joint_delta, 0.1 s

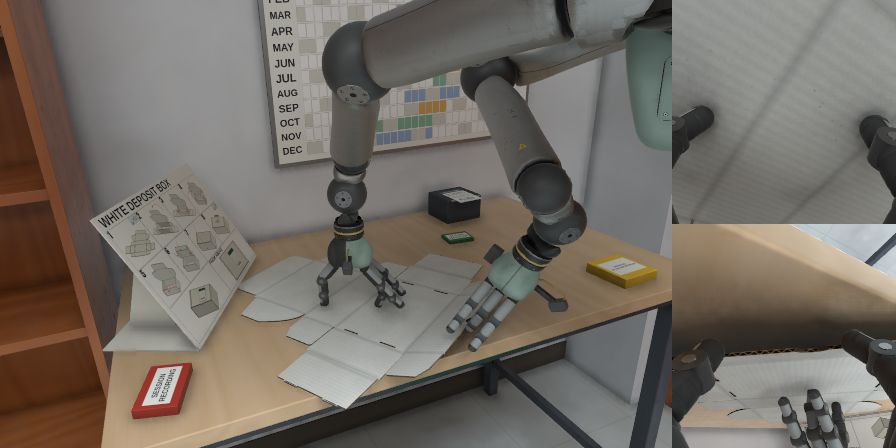R joints 73 -10 -134 113 -80 -55 135, 323 -15 37, 49 2 -87, -2 100 1, 76, tips 0 -49 145, 23 94 137, 0 45 147, -23 94 137. L joints 81 1 -128 59 -51 10 4, 576 47 19, 1 -1 -100, 87 49 0, 95, tips 0 60 145, 23 -99 132, 0 -53 145, -23 -101 130. Torso joints 854. Base. Camera 46 733 511, 59 -72 -35, -79 -62 -6

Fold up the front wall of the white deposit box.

R528507513515499514497502t500500500i500500500m500501501r500500500 L490495492500505481503503t500499500i500498498m500497502r500500500
